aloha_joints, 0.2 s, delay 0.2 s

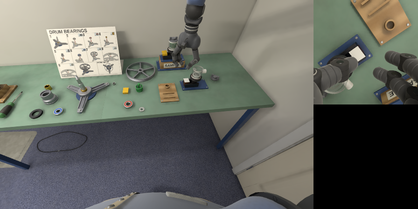R joints 119 30 -118 100 -73 22 100, 787 -162 167, 0 0 -100, 54 84 0, 34, tips 0 -24 176, 15 40 178, -15 24 178. Torso joints 595. Base. Camera 134 -5 605, 64 0 -77, 0 -100 0
[2.073, 0.529, -2.066, 1.754, -1.269, 0.381, 1.751, 0.22, 0.000, -0.024, 0.176, 0.015, 0.040, 0.178, -0.015, 0.024, 0.178, 0.595, 0.000, 0.000, 0.000]

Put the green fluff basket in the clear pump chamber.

[2.046, 0.394, -2.025, 1.742, -1.242, 0.388, 1.692, 0.13, 0.000, -0.021, 0.177, 0.015, 0.020, 0.179, -0.015, 0.020, 0.178, 0.594, 0.000, 0.000, 0.000]
